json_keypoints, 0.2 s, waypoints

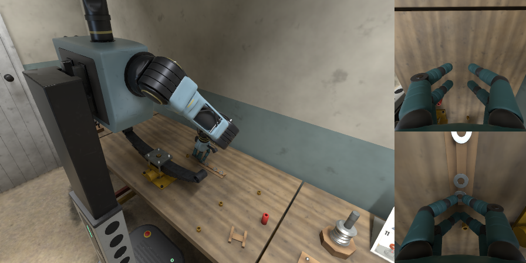R 427 -72 31, 0 15 -99, -100 -1 0, 6, tips 18 -11 130, 19 10 130, -19 6 130, -19 -6 130. L 364 427 160, 0 0 -100, 100 -1 0, 27, tips 18 22 131, 19 -22 131, -19 -22 131, -19 22 131. Base. Camera -245 -627 740, 64 56 -52, 66 -75 2
{"right": {"points": [428.0, -89.9, 149.3, 440.3, -71.8, 30.6, 414.7, -72.0, 30.7], "thumb": [18.4, -11.3, 130.0], "index": [18.6, 10.5, 129.7], "middle": [-18.6, 5.5, 130.0], "ring": [-18.6, -5.6, 130.1]}, "left": {"points": [363.2, 427.5, 279.7, 387.1, 426.8, 159.8, 340.2, 427.2, 159.7], "thumb": [18.2, 21.6, 131.0], "index": [18.6, -21.5, 131.3], "middle": [-18.6, -21.7, 131.3], "ring": [-18.6, 21.9, 130.7]}, "base": [0.0, 0.0, 0.000]}

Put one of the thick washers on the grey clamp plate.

{"right": {"points": [421.9, -85.1, 164.2, 431.1, -66.8, 45.5, 411.1, -66.9, 45.6], "thumb": [18.4, -3.2, 126.9], "index": [18.6, -1.3, 124.6], "middle": [-18.6, -7.2, 123.2], "ring": [-18.6, 8.2, 123.2]}, "left": {"points": [363.6, 427.3, 279.7, 387.6, 426.7, 159.8, 340.4, 427.1, 159.6], "index": [18.6, -21.6, 131.3], "middle": [-18.6, -21.5, 131.2], "ring": [-18.6, 21.7, 130.7]}, "base": [0.1, 0.1, 0.000]}
